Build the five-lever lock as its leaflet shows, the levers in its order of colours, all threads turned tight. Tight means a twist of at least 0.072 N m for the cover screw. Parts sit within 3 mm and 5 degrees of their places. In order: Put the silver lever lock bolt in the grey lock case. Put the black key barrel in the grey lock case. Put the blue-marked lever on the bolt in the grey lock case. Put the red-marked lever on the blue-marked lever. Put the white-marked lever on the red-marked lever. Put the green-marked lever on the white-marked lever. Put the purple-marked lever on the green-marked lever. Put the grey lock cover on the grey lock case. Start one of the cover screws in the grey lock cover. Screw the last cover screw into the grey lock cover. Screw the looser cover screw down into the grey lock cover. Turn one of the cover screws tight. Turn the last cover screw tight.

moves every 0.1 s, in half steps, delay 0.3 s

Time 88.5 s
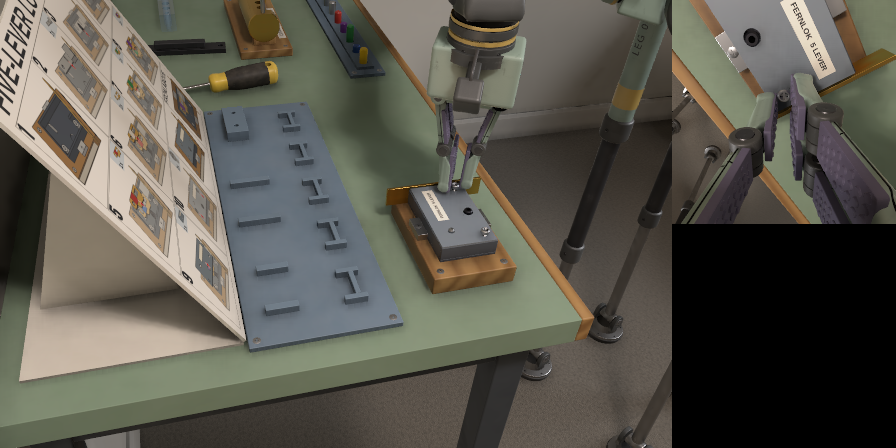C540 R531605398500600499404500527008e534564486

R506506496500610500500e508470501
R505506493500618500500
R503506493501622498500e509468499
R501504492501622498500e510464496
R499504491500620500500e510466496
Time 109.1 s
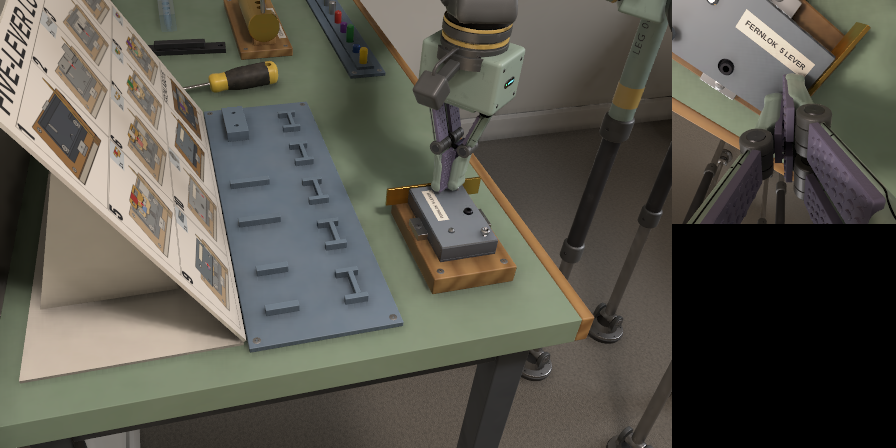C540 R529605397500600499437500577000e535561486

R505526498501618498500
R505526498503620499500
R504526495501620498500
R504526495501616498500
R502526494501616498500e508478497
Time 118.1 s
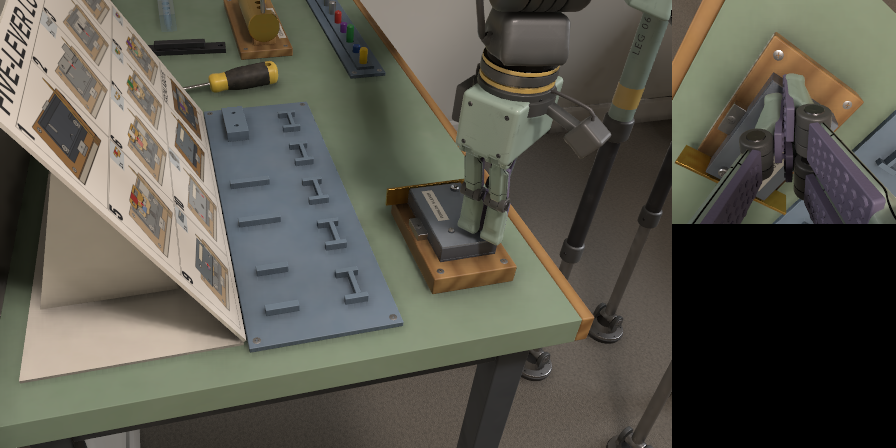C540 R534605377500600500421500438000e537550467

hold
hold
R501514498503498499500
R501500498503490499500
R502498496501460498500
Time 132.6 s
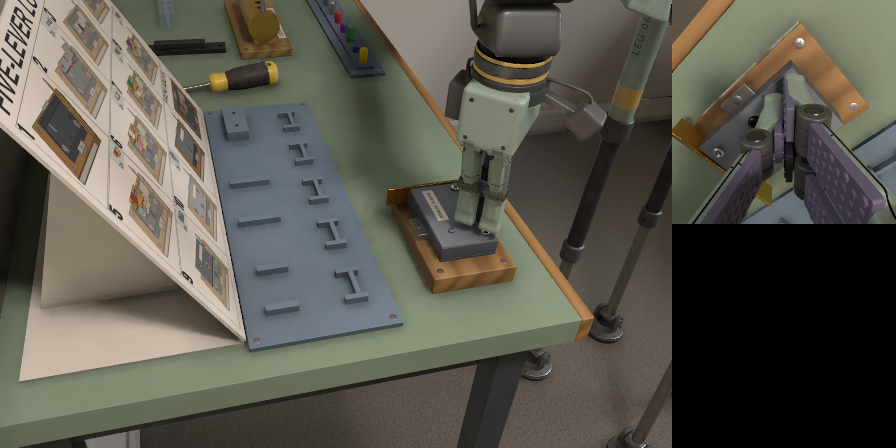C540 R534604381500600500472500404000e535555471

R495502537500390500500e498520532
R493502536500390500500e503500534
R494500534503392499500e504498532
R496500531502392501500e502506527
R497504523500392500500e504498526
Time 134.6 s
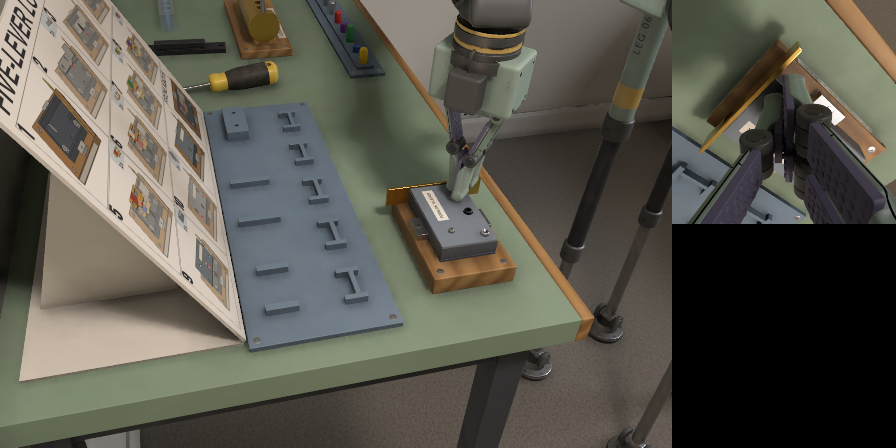C540 R531605395499600499571500430000e537553485

R496548500502618496500e494516500
R497546501502616496500e494518500
R497546503502618496500e494522504
R497546503502616496500e498510506
R498548504501618498500e504494506
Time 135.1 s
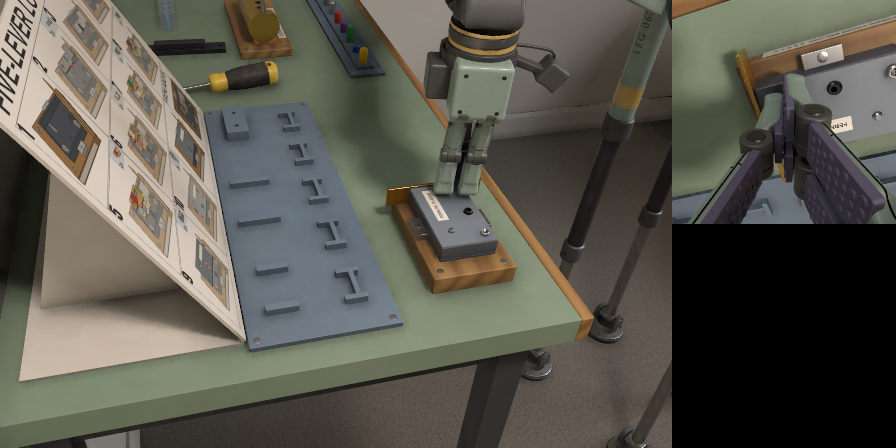C540 R530605395499600499476499403000e538550485

R498548504501612498500e507486505
R498548504501594498500e505490504
R499548502502566496500e501496503
R499548502503536499500e498504499
R500548500503516499500
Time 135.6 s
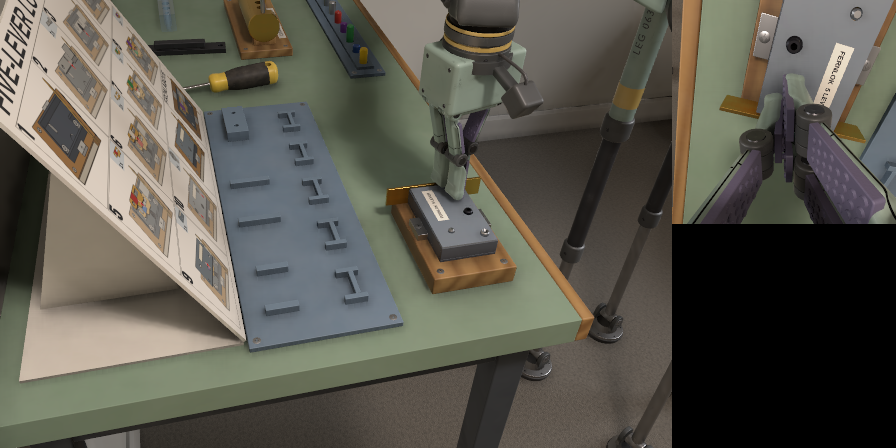C540 R529605396499600499407499464000e540546486

hold
hold
R500524500e490522502
R500504500501498498500e488530504
R500498500501480498500e488528502
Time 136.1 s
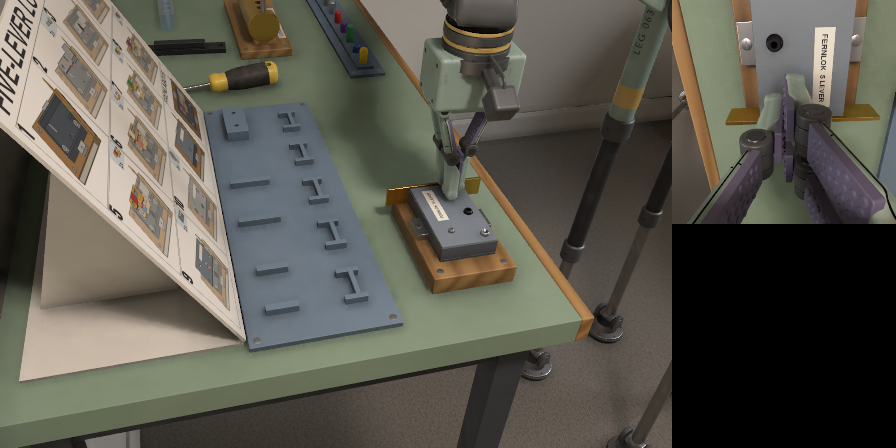C540 R529605396499600499402499479000e541544485

R501494498500458500500
R503494493500436500500
R505498487500418500500
R507502479500404500500e487526479
R509502473500396500500e491516475
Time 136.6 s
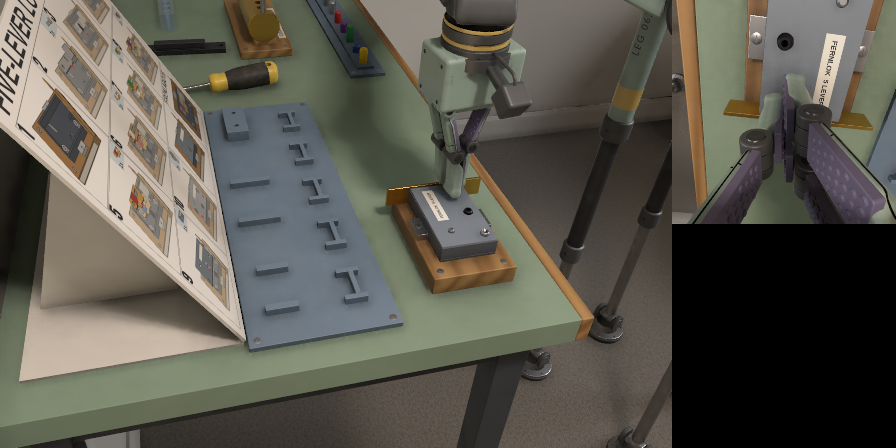C540 R529604396500600500412500453000e538551485

R511500468500392500500e493508469
R512500466500392500500e492512466
R513500464500390500500e489522463
R515502465500388500500e490526461
R515502465500392500500e492524462
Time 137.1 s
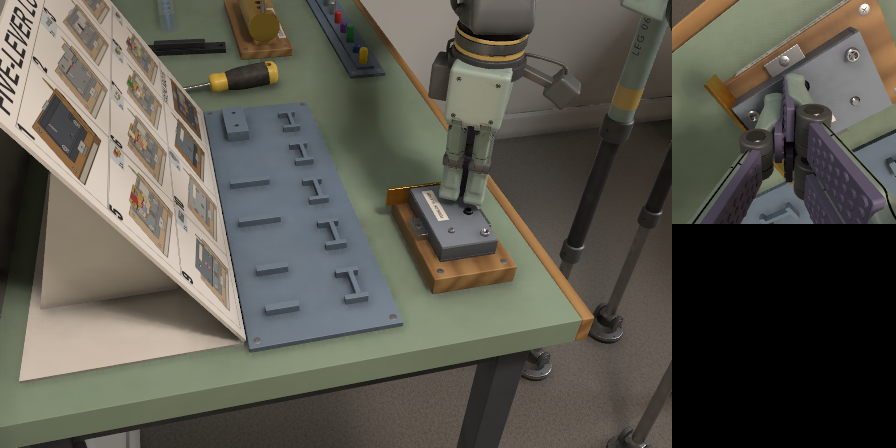C540 R532604388500600500486500401000e535555478

R514502467500392500500e494522463
R512502470500392500500e495520465
R510502476500390500500e498508478
R506500485500392500500e500502485
R505500493500388500500e504484495
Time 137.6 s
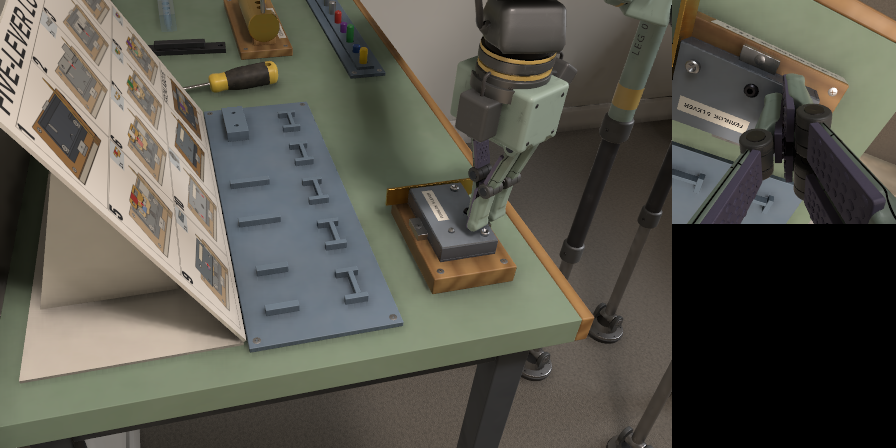C540 R535604379500600500577500436000e533561468

R503504499500388500500e503488503
R498506504500394500500
R498506504501398498500e495522502
R498508504501412498500e498506504
R499510502500442500500e502490505
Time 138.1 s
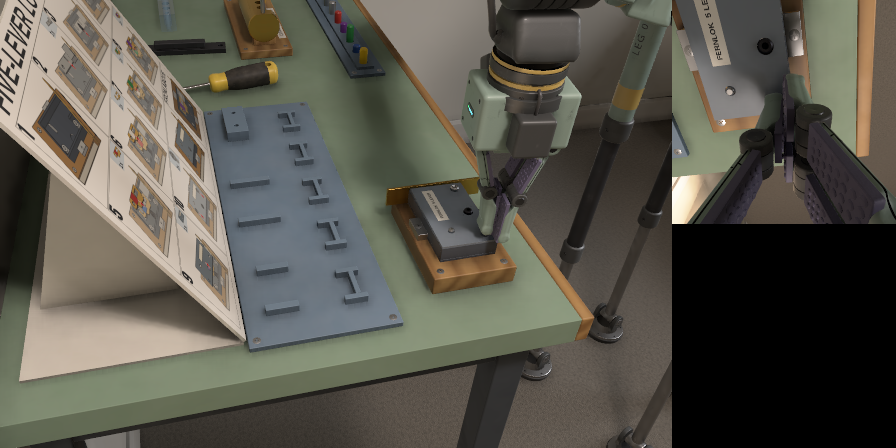C540 R536604378500600500595500530000e533561466

R499516502e502488510
R500520500500516500500e502492505
R501522498501546498500e501496503
R502526496501576498500e502494501
R502530496503600499500e503490499
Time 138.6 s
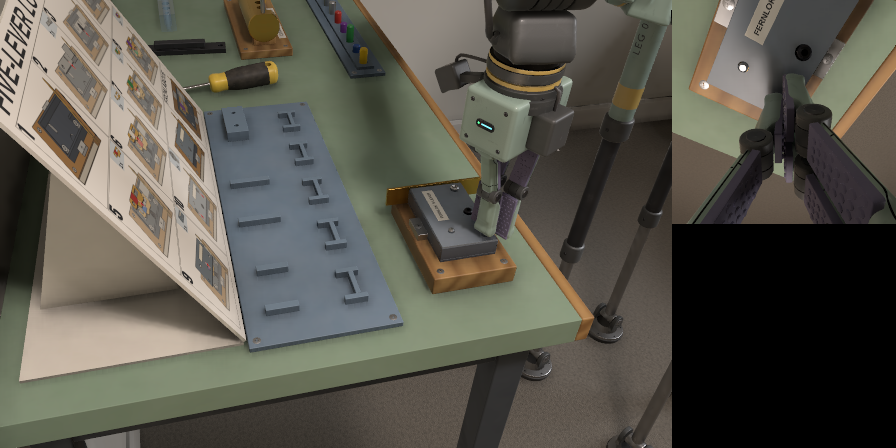C540 R536605378499600499577501563000e534559468

R500534496503612499500
R500538496502614496500
R498542495501612498500
R498546495502614496500
R497546497502612496500e502496501
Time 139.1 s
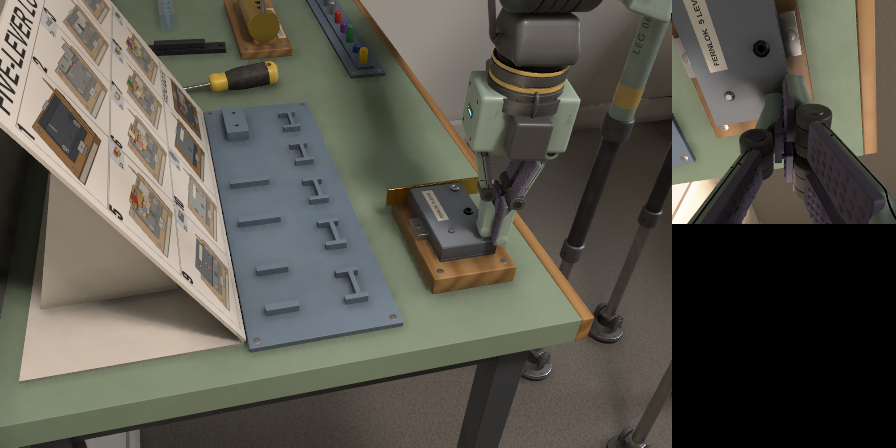C540 R536605377499600499599501484000e535555467

R495548496502614496500e504490500
R495548496502614496500e502496501
R494548498501614498500e493520501
R494548498501614498500
R494548500501616498500
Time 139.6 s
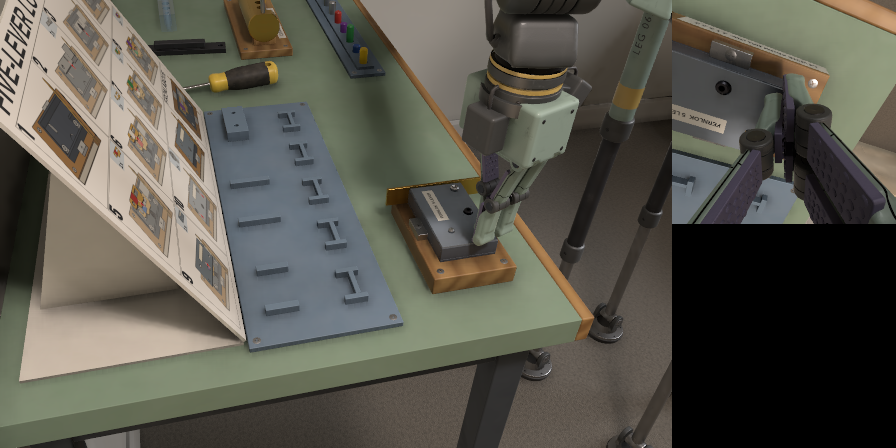C540 R536605377499600499538500407000e537550467

R494548500501612498500
R494548500501614498500e492522503
R495548502501614498500e489532506
R495548502501610498500e493518506
R495548502501588498500e498504506
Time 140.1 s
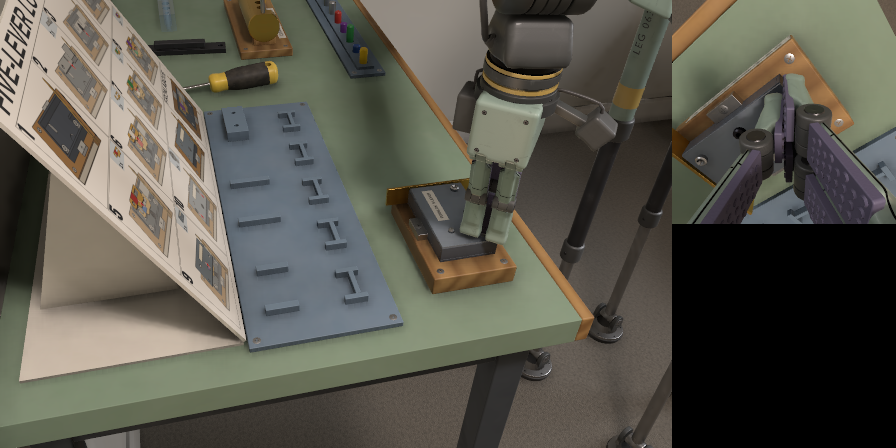C540 R535605377499600500442499419000e537549467

R497548503501564498500e500502506
R497548501501538498500
hold
hold
R497538501
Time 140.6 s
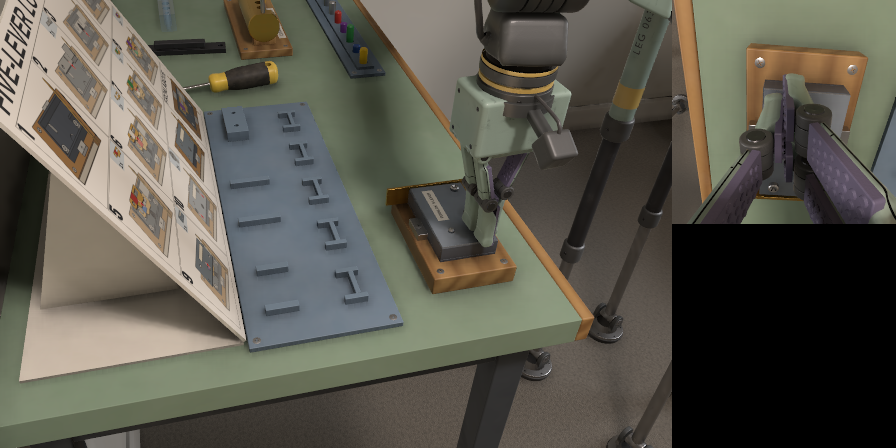C540 R534605377500600499404499473000e538548467

R497524501503502499540
R498496504
R503464508498496504500
R515428517491482511500e508478534
R525410523483466519500e504488552
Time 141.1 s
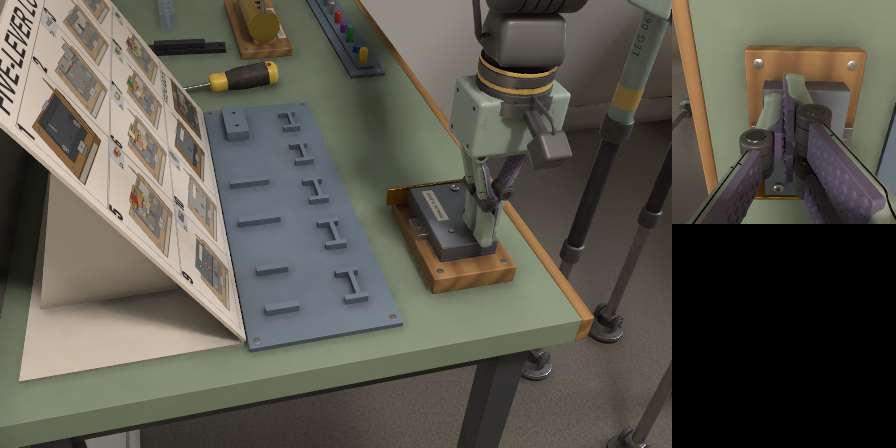C540 R534605377500600500403500474001e538548467

R526418526480450528500
R522434524480444533500
R518452518486454529500e501510548
R512472512492470520500e492528525
R503490503496486509500e491524507
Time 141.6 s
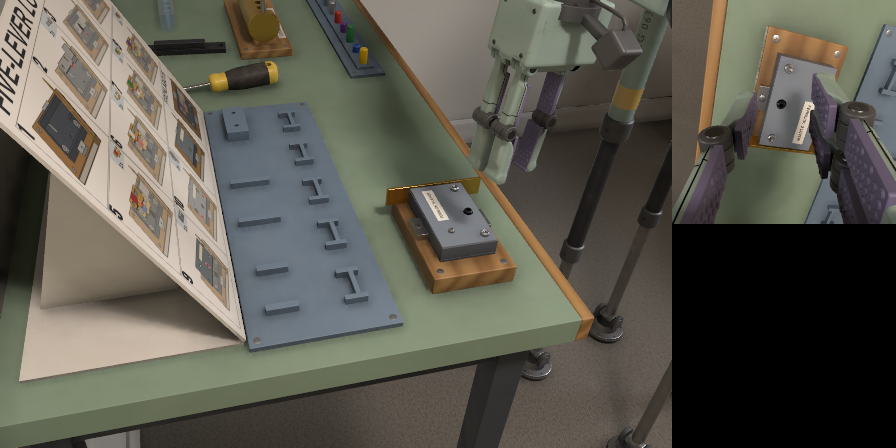C540 R539585383483597483420477445040e540544481

R500498500
hold
hold
hold
hold
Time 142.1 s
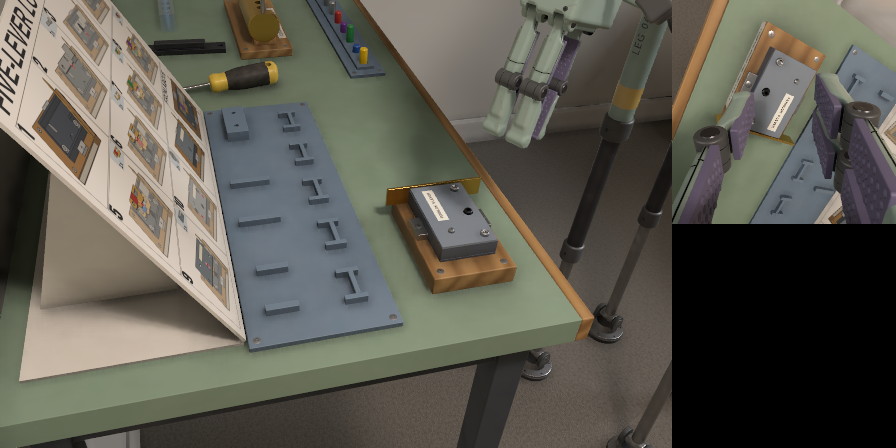C540 R541581384477594476431467436040e539548484

hold
hold
hold
hold
hold
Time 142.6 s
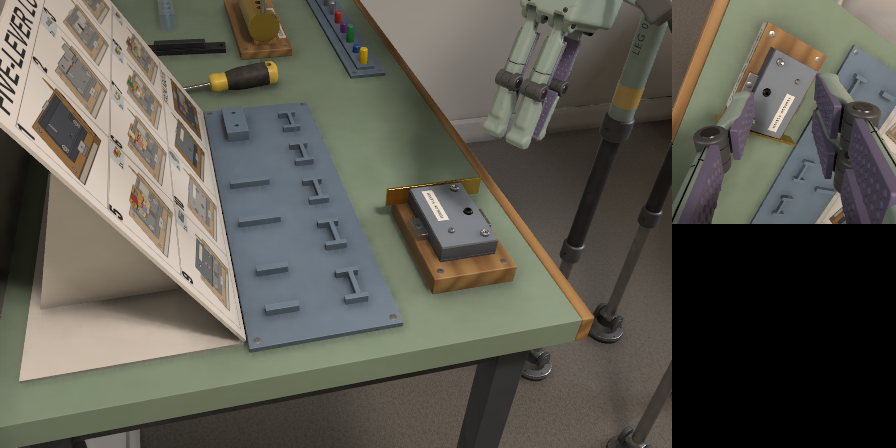C540 R541581384477594476431467436040e539548484

hold
hold
hold
hold
hold
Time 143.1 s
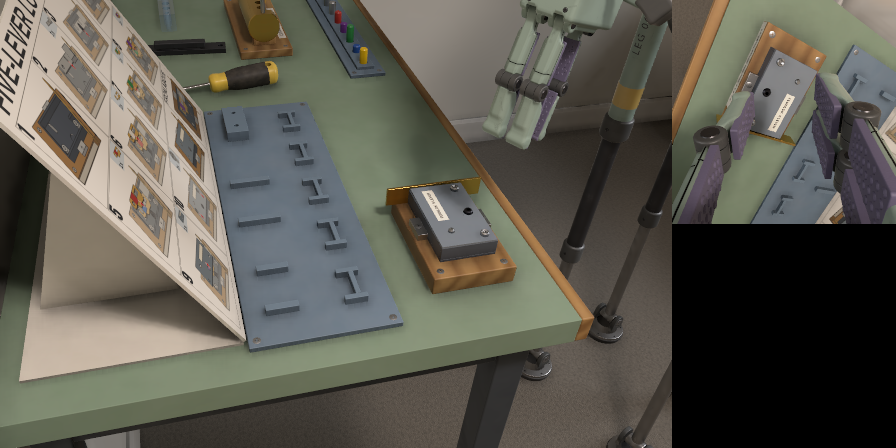C540 R541581384477594476431467436040e539548484

done
